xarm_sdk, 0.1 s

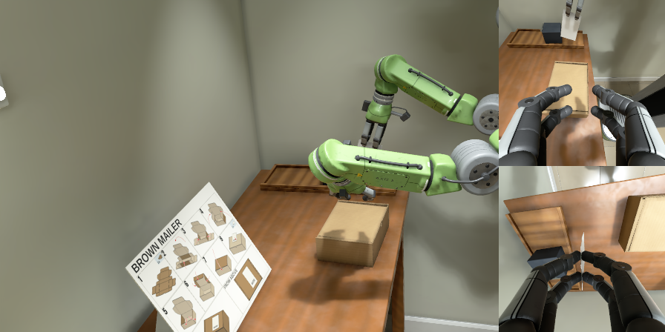R 482 -269 990, 27 -8 -96, 9 99 -6, 0, tips 19 -7 146, 18 6 146, -18 7 146, -18 -7 146. L 459 113 1013, -6 -77 -64, -100 5 3, 30, tips 19 23 147, 18 -23 146, -18 -22 146, -18 23 147. Base. Camera 210 1389 1638, 36 -85 -38, -93 -34 -12
right.set_servo_cartesian([482.3, -268.8, 990.5, -176.6, 16.3, 175.6])
right.set_gripper_position(0)
right.move_thumb(18.9, -7.0, 146.1)
right.move_index(18.4, 6.3, 145.8)
right.move_middle(-18.4, 6.5, 145.6)
right.move_ring(-18.4, -6.6, 146.4)
left.set_servo_cartesian([459.3, 113.4, 1012.6, 176.9, -50.3, -90.6])
left.set_gripper_position(199)
left.move_thumb(18.7, 22.6, 146.6)
left.move_index(18.4, -22.9, 146.4)
left.move_middle(-18.4, -22.5, 146.2)
left.move_ring(-18.4, 22.8, 146.5)
base.move(0.0, 0.0, 0.0)

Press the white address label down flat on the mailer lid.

right.set_servo_cartesian([491.7, -245.7, 988.6, -171.7, 19.0, 184.1])
right.move_thumb(18.9, -3.7, 144.8)
right.move_index(18.4, 2.7, 144.6)
right.move_middle(-18.4, 2.3, 143.7)
right.move_ring(-18.4, -3.4, 145.3)
left.set_servo_cartesian([465.2, 112.3, 1004.2, 177.6, -50.2, -91.0])
left.set_gripper_position(198)
left.move_thumb(18.7, 23.2, 146.7)
left.move_index(18.4, -22.5, 146.5)
left.move_middle(-18.4, -22.8, 146.3)
left.move_ring(-18.4, 23.0, 146.1)
base.move(-0.2, 0.0, 0.0)
